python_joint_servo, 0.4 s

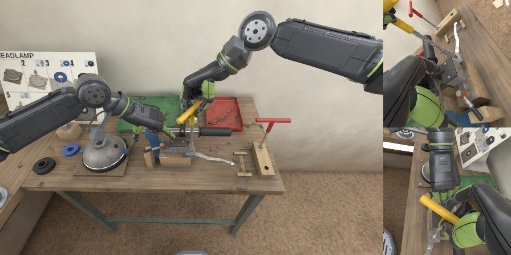R joints 102 33 -91 94 121 -62 -1, 439 -10 1045, -32 9 -94, 42 91 -6, 0, tips 15 46 119, 24 65 125, 3 50 119, -10 40 65, -22 39 59. L joints 69 49 -66 109 91 -65 -34, 453 117 929, 15 1 -99, -8 100 -1, 72, tips 15 13 123, 15 -105 124, 7 -43 75, -10 -40 66, -22 -39 59. Torso joints 386. Base. Head 0 47. Camera 103 1 1354, 68 0 -73, 0 -100 0
right.servo_j([1.789, 0.575, -1.595, 1.639, 2.106, -1.079, -0.023])
right.gripper.move(0.000)
right.move_thumb(0.015, 0.046, 0.119)
right.move_index(0.024, 0.065, 0.125)
right.move_middle(0.003, 0.050, 0.119)
right.move_ring(-0.010, 0.040, 0.065)
right.move_little(-0.022, 0.039, 0.059)
left.servo_j([1.197, 0.859, -1.154, 1.905, 1.592, -1.134, -0.592])
left.gripper.move(0.072)
left.move_thumb(0.015, 0.013, 0.123)
left.move_index(0.015, -0.105, 0.124)
left.move_middle(0.007, -0.043, 0.075)
left.move_ring(-0.010, -0.040, 0.066)
left.move_little(-0.022, -0.039, 0.059)
torso.move(0.386)
base.move(0.000, 0.000, 0.000)
head.move(0.001, 0.822)

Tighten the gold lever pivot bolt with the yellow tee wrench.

right.servo_j([1.790, 0.583, -1.595, 1.651, 2.104, -1.077, -0.020])
right.move_thumb(0.017, 0.058, 0.114)
right.move_index(0.023, 0.057, 0.123)
right.move_middle(0.004, 0.047, 0.117)
right.move_ring(-0.010, 0.040, 0.066)
right.move_little(-0.021, 0.039, 0.059)
left.move_thumb(0.015, 0.012, 0.123)
left.move_index(0.016, -0.105, 0.124)
left.move_little(-0.021, -0.039, 0.059)
